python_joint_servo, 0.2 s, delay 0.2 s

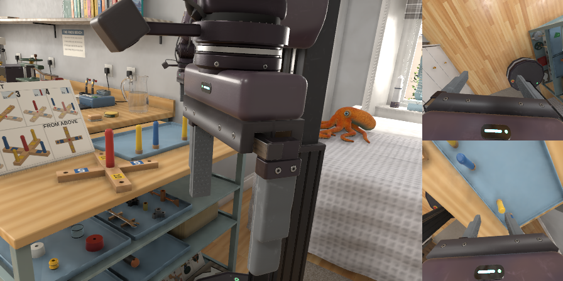R joints 23 125 -105 117 -10 7 83, 49 -547 194, 1 0 -100, -4 -100 0, 54. L joints -14 107 -10 99 -63 12 103, 374 520 284, 0 1 -100, 0 -100 -1, 110. Torso joints 859. Base. Camera 487 731 419, -39 -87 -29, -92 39 6
right.servo_j([0.396, 2.190, -1.826, 2.033, -0.179, 0.116, 1.445])
right.gripper.move(0.054)
left.servo_j([-0.245, 1.875, -0.175, 1.734, -1.099, 0.216, 1.796])
left.gripper.move(0.110)
torso.move(0.859)
base.move(0.000, 0.000, 0.000)

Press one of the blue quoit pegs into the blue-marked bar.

right.servo_j([0.438, 2.078, -2.093, 1.756, 0.033, 0.275, 1.364])
left.servo_j([-0.248, 1.875, -0.173, 1.733, -1.099, 0.216, 1.797])
